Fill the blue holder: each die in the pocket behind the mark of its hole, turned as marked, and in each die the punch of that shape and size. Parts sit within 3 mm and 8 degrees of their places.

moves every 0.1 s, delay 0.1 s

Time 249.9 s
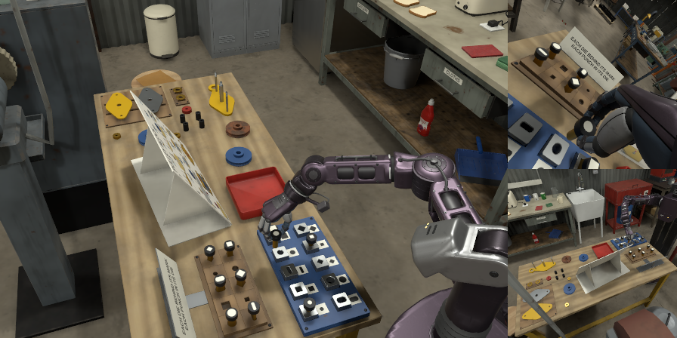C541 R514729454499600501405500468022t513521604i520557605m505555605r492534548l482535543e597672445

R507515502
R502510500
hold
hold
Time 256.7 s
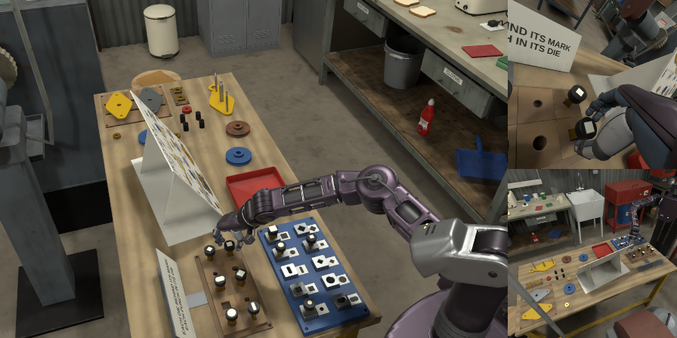C541 R483742457500600500410499544034t513516605i520562605m506562605r492534556l483533550e566674437

Rt500504500i500494500m500495500
Rt500504500i500494500m500495500
Rt500504500i500494500m500495500
Rt500501500i499498500m499500500
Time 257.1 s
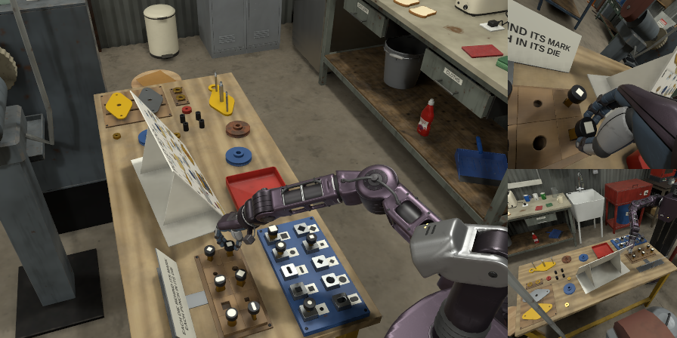C541 R483742457500600500410499544025t513519605i521557606m506557605r492534556l483533550e566674437

Rt500508498i499496499m500498499r500500499
Rt501515496i498493498m500495498r500500497l500500498
Rt502520494i499490497m500492497
Rt502518495
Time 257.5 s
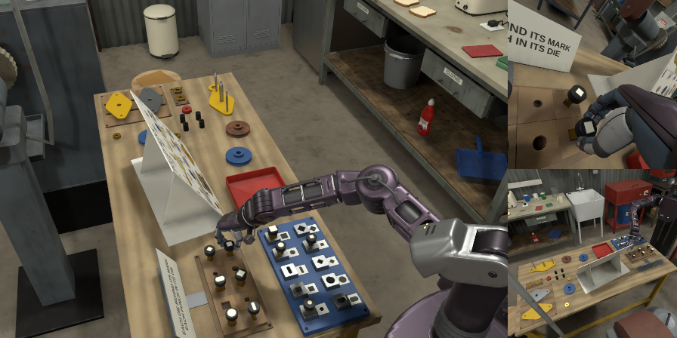C541 R483742457500600500410499544023t512521604i520556606m505556605r492534554l482533549e566674437

Rt502518495i498488497m499491497r500500498l500500498
Rr500500498
Rr500500498l500500498
R500495499
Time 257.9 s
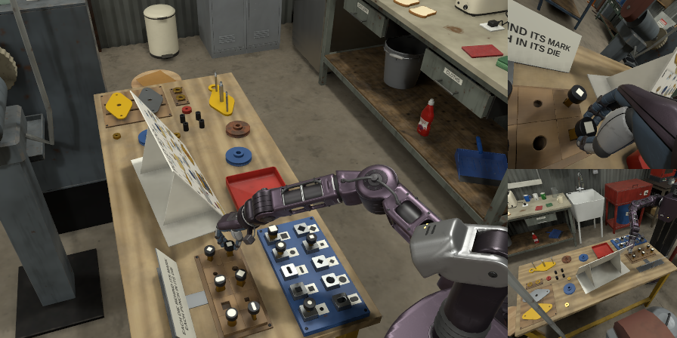C541 R483742456500600500410499544022t512521604i520556606m505555605r492534552l482533546e566674437

R501485499t502519494i499489496m500493497r500500498l500501498
R504474496
R509465491
R519466484t502519495r500501498l500501498
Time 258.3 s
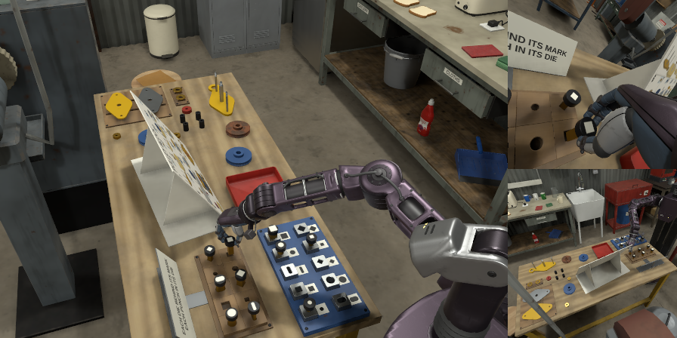C541 R484735456500600501410499544022t512521604i520556606m505555605r492533550l482534545e568671437

R530474477e530469506
R540485471e535471506
R546493467500501499500e539481507
R549498464r499501499e541489507
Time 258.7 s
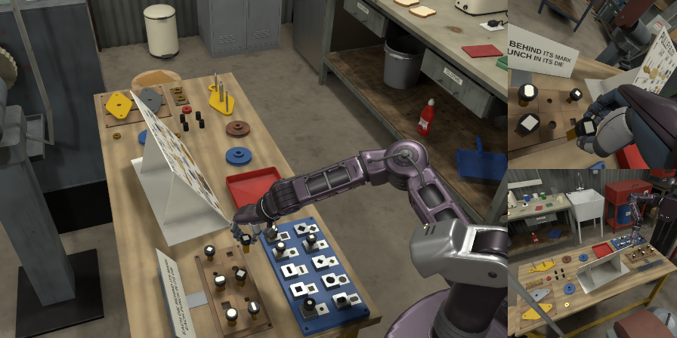C541 R496726447499600501410499544022t512521605i521556605m505555605r492534548l482535543e579659440

R550500463e541495506
R549501464e538497504
R546503465499501500500e535500503
R539508470e527505502
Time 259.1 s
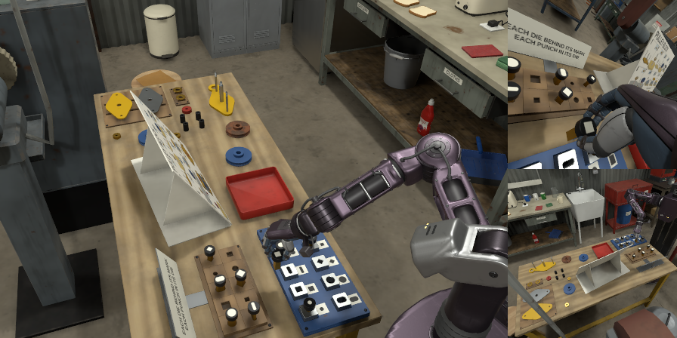C541 R516726434499600501411499545022t512521605i521556605m505555605r491535547l482535543e595656442

R530515477
R519518485
R509517492
R503512496
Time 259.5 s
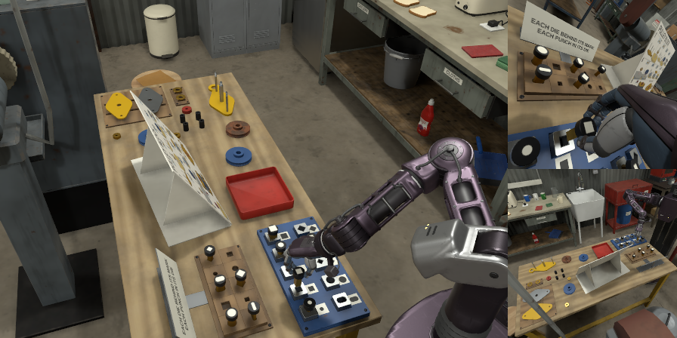C541 R527732426499600501411499546022t512521605i521556605m505555605r491535547l482535543e603660444

hold
hold
hold
R500500499
R500500500500498499500
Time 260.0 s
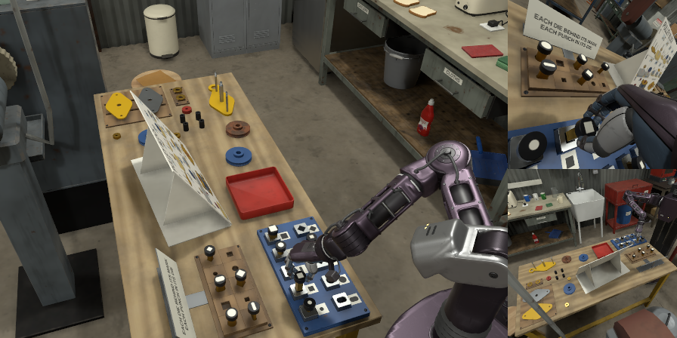C541 R527734426499600501411499546022t512521605i521556605m505555605r491535547l482535543e603663444

R500501500499497499500
R500502500
R500504499
R500505499
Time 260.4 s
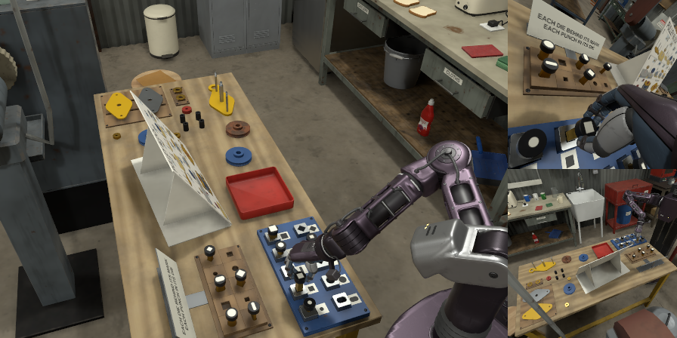C541 R527735426500600500410500543022t512521605i521556605m505555605r491535547l482535543e604663444

R500505499
R500505499
R500505499
R500505499
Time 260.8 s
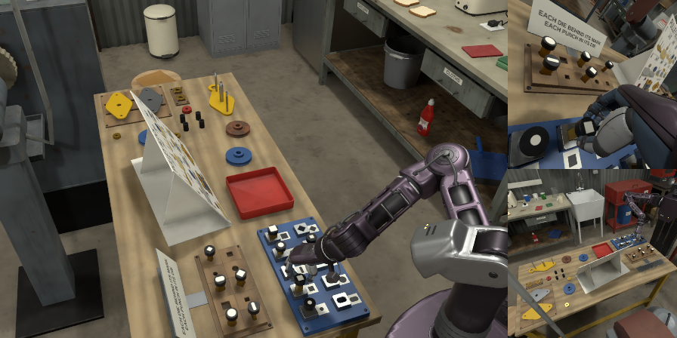C541 R527738426500600500410500544022t512521605i521556605m505555605r491535547l482535543e603665444

R499505499
R499505498
R500505498
R500505499
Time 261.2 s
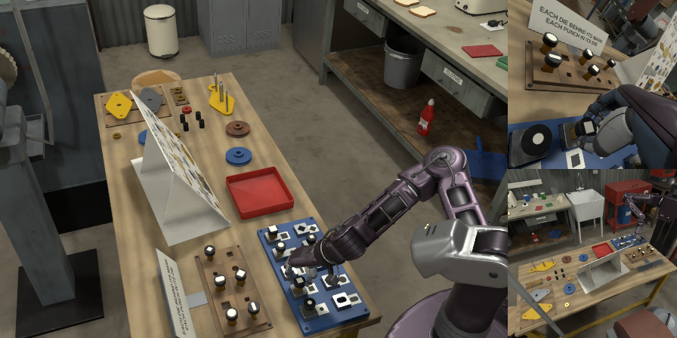C541 R527740426500600500410501544022t512521605i521556605m505555605r491535547l482535543e603666445

R500504499
R500502499
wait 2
R500501499t501510498i499494499m500497499
Rt500499500i500499500m500499500
Rt500498500i500502500m500502500
Rt500496500i500504500m500504500
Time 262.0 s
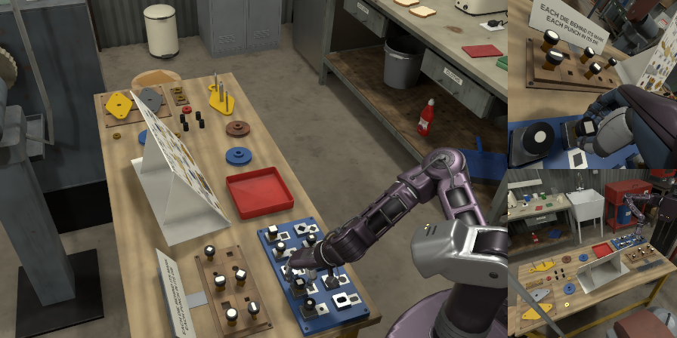C541 R527741426500600500410500544023t512520605i521556606m504555605r491535547l482535543e603668445

Rt500493500i500508500m500509500r500500501l500500501
Ri499507499m500509500l501498502
R499499499t500497500i499504500m501505501r500499505l500498504
Rr500499504l500499503
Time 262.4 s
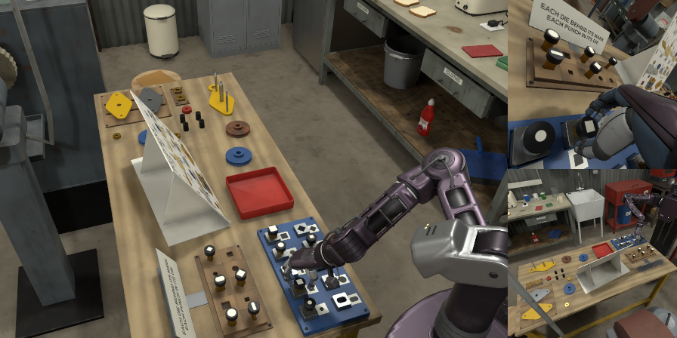C541 R528742426500600500410501544038t512514605i520564605m504564605r491535548l482534544e603668445

Rm501500500l500499503
Rr500500502l501500504
R499495498
R497488497r500500502l500500501e496487498
R490481493r500500502l500500501e489482497
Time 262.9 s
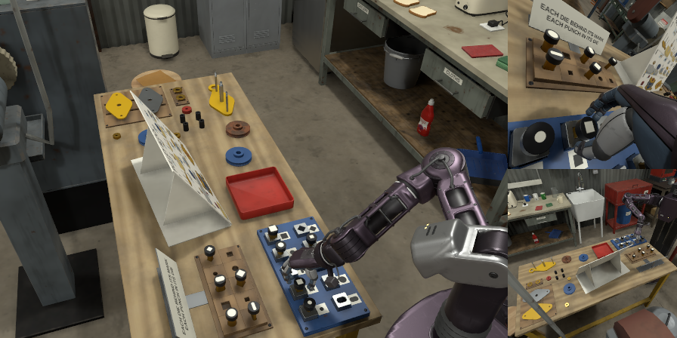C541 R527741426500600500410501544038t512514605i520564606m506564605r491534552l482533548e603668445

R480479487
R469481481r500500502
R460487476
R456493473e448495490
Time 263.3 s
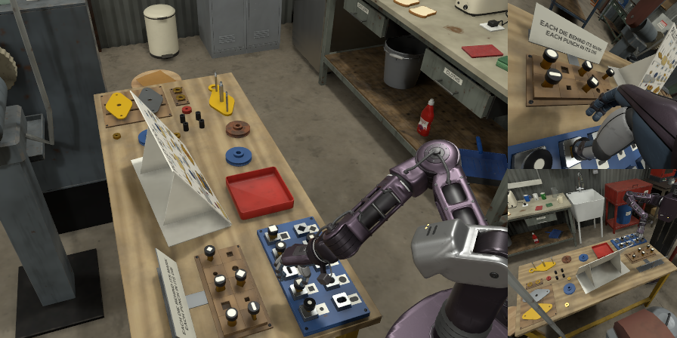C541 R521734422500600500410500544038t512514605i520564606m506564605r491534555l482533550e595661444

R457497473
R463500477
R472506482
R481511488
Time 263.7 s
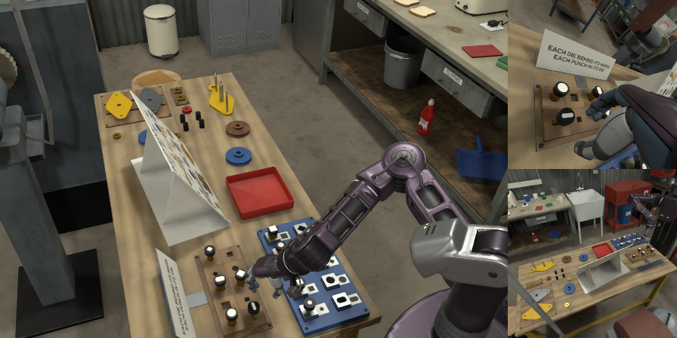C541 R504732412501600500410501544038t512514605i520564606m506564605r492534556l482533550e576661439

R490512493
R496509497
hold
R500501499501500500500
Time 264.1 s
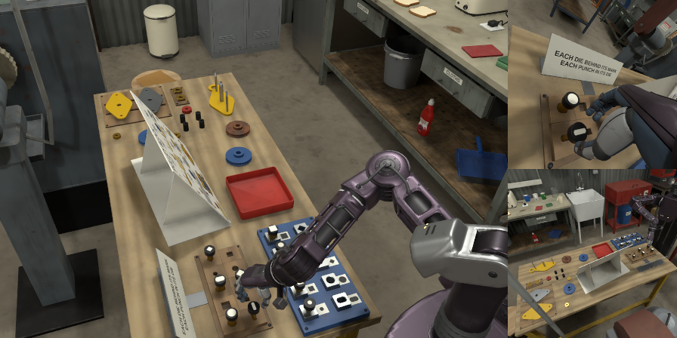C541 R499736409501600499410501544038t512514605i520564606m506564605r492534556l482533550e570665437

hold
hold
R500506499
R501511499500501501500e498506500
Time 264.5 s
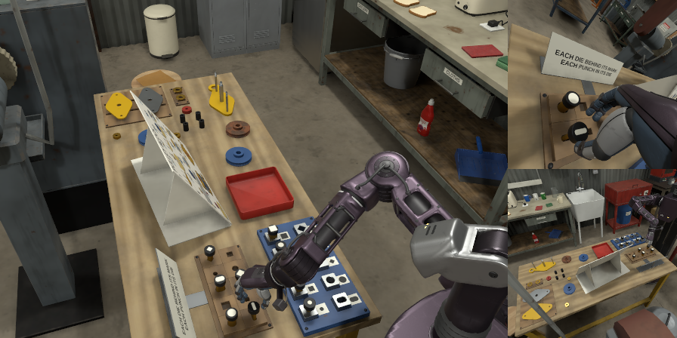C541 R499737409501600500410500544038t512514605i520564606m506564605r492534556l482533550e569665437

R501513499e498507500
R500511499e498507500
Re500506501
hold
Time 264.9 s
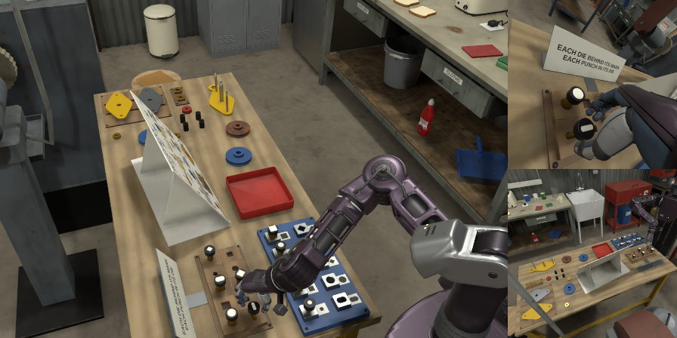C541 R499741409500600500410500544038t512514605i520564606m506564605r492534556l482533550e569668437

hold
Rt500506500i500494500m500495500
R500500499
Ri500494500
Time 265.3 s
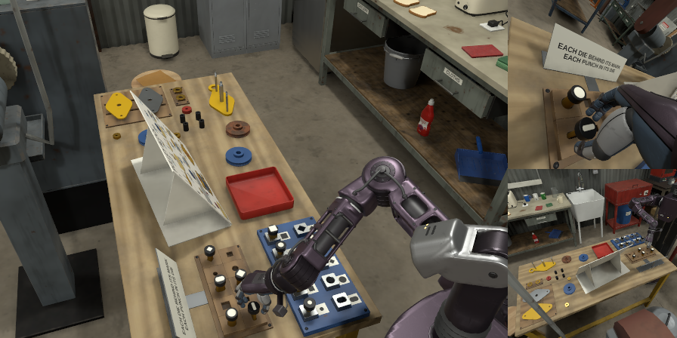C541 R499742409500600500410500544037t512515605i520563606m506564605r492534556l482533550e569668437

Rt500505499i500493499m500495500
Rt500505499i500493499m500495500
Rt501500500i500498500
Rt501500500m500495500
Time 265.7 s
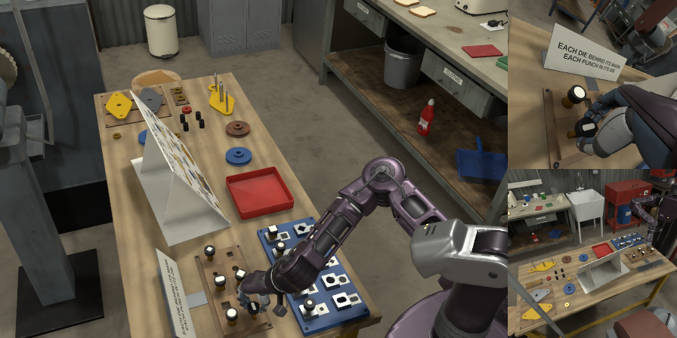C541 R499742409500600500410500544025t512520604i520557606m506557605r492534556l482533550e569669437

Rt501503500i499497500m500499500
Rt501511498i499494499m500497499r500500498l500500499
Rt501515496i499492498m499496498l501500498
R500499499r500500497
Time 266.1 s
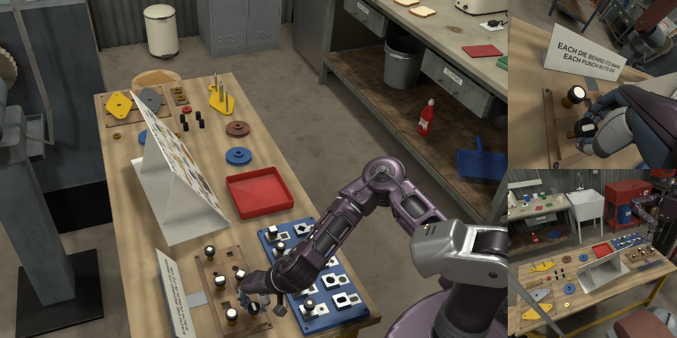C541 R499742409500600500410500544025t513519605i520556606m506555606r492534556l482533550e569668437

R500491499t501514497i499491498m500494498l501500498
R501481500i499490497m500494498r500500498l501500498
R505471504r500500498
R509465511t501515496r500500498l500500498
